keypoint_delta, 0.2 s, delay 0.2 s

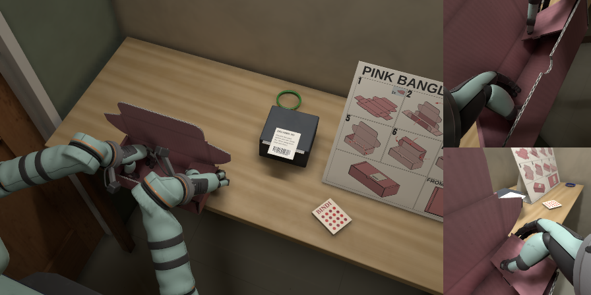R -81 901 531, -9 72 69, 98 17 -5, 55, tips 12 5 104, 18 73 106, 3 73 105. L -239 949 569, 1 100 1, -71 1 -70, 29, tips 13 -22 103, 17 -64 105, 4 -63 105. Base. Camera 1743, -4 83 55, 100 5 0

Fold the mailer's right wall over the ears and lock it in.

R498508499516502502494496502t500507500i500496500m500495500 L500508500493499495500500503t499506501i500502500m500500500 B500500500
